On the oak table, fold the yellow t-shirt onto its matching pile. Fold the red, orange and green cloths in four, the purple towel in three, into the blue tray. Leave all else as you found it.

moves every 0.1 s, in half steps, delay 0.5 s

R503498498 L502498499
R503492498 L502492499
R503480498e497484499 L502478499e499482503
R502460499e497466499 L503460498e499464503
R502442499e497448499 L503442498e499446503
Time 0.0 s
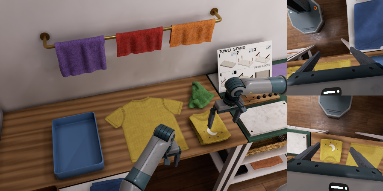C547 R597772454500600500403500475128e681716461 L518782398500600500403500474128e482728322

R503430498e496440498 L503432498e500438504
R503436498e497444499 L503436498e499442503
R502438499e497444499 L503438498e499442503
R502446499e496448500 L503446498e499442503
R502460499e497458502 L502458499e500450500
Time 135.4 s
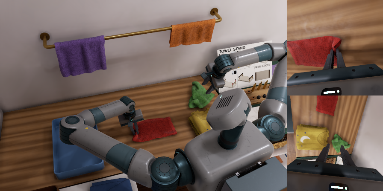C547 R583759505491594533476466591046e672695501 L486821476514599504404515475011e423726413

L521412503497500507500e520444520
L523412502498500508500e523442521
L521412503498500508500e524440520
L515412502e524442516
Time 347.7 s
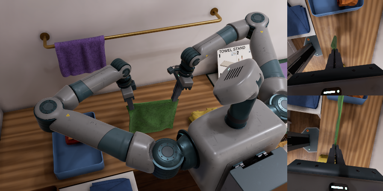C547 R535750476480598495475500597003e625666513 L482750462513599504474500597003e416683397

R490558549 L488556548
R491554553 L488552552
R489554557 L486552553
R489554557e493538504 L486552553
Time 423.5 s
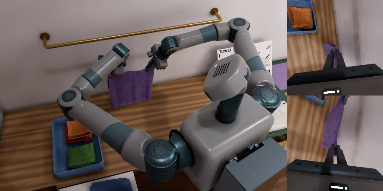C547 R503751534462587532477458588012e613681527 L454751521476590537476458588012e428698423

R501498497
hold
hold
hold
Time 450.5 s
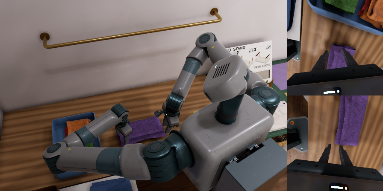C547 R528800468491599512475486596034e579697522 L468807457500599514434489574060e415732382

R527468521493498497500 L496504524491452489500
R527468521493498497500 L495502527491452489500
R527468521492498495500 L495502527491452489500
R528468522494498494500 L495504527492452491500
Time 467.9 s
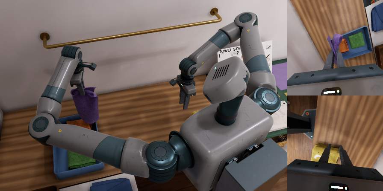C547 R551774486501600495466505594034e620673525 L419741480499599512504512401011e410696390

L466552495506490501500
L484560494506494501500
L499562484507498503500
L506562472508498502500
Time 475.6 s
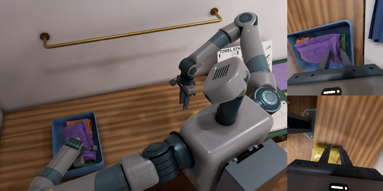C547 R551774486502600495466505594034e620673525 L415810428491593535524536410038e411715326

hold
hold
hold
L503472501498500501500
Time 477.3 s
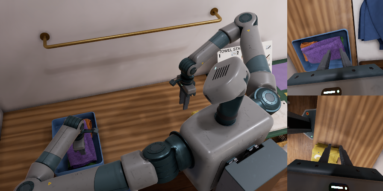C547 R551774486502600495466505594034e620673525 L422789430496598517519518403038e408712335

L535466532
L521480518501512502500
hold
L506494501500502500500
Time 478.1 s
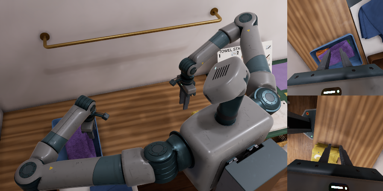C547 R551774486502600495466505594034e620673525 L434775442495599517495516401038e406710352

hold
hold
L502500496
hold
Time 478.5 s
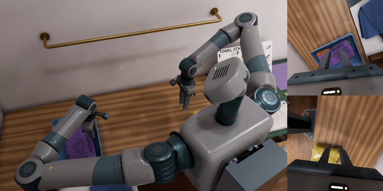C547 R551774486501600495466505594034e620673525 L434774442496598517494516402038e406710352

hold
hold
R502494499500500500540 L515490509499514503540
R502488499500500500540 L527482521498528504540
R502484499500500500540 L539476532496538505540
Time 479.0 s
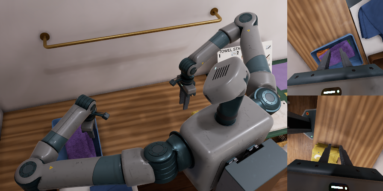C547 R551774486501600495466505594034e620673525 L434774442496599517494516402038e406710352

R504482500500500500540 L543474534494542506540
R504484500500500500540 L544474536494544506540
R503482498500500500516 L544472536494544506515
R503482498 L544472536496544505500
R502482499 L545474533496544505500
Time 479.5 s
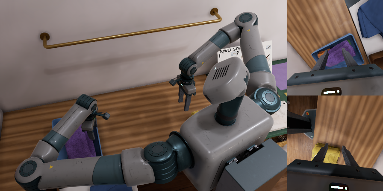C547 R551774486502600495466505594073e620672525 L435773443496599517488516402074e406710354

R501484502 L543478530496544505500
R501484502 L541480528496544505500
R501484502 L540482527496544505500e509486558
R501484502 L542482525496544505500
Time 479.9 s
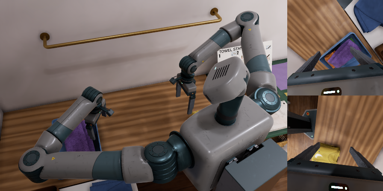C547 R551771486502600495466506594128e621671524 L442770449496599514465512407128e406710364

R501484502497500499500 L542484525496544505500
R501484502 L541482524496544505500
R501484502 L541484524496544505500
R501484502 L540484522496542505500
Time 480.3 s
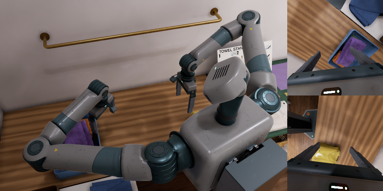C547 R551769487502600495466505594128e622669524 L448766454497599513446509416128e407709374

L530488517498532504500
R502492499
hold
hold
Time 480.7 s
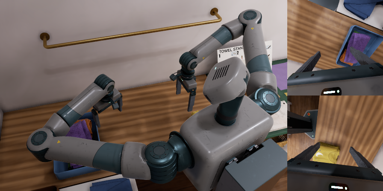C547 R551766487502600494466507594128e623668523 L455764459497599511425505434128e408707382

hold
hold
hold
hold
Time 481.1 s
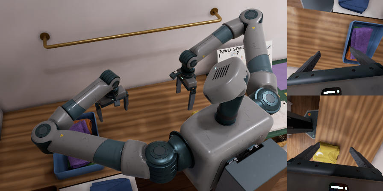C547 R551764488502600493466507594128e623667523 L460762462497599510414502450128e410706389

hold
hold
hold
hold
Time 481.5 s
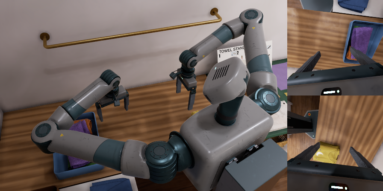C547 R551764488502600493466507594128e623667523 L460762462497599510413502451128e410706389

hold
hold
hold
hold
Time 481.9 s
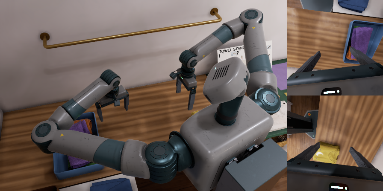C547 R551764488502600493466507594128e623667523 L460762462497599510413503450128e410706389

done
